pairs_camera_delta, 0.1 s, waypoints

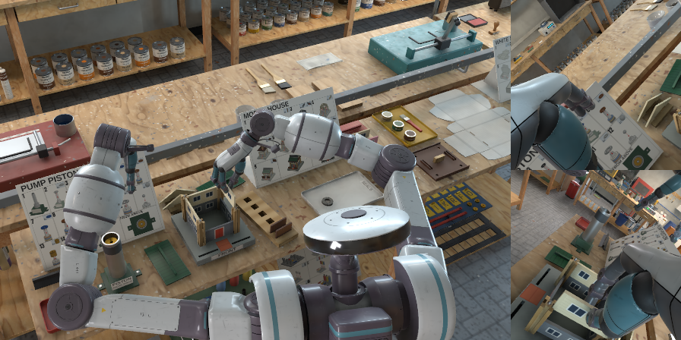R -94 52 1844, -12 77 63, -88 21 -43, 1, tips 21 47 153, 34 68 155, 9 69 154. L -391 9 1713, -3 75 66, 16 65 -74, 119, tips 22 14 152, 30 -130 154, 6 -130 154. Camera 1449, 3 -75 -66

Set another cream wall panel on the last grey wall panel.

R: position x=-1 y=+20 z=+18 rotation rx=-0.1 ry=+0.1 rz=+0.5 grip=-1 thumb thumb_x=+1 thumb_y=+12 thumb_z=-4 index index_x=-1 index_y=-6 index_z=-2 middle middle_x=-1 middle_y=-5 middle_z=-2
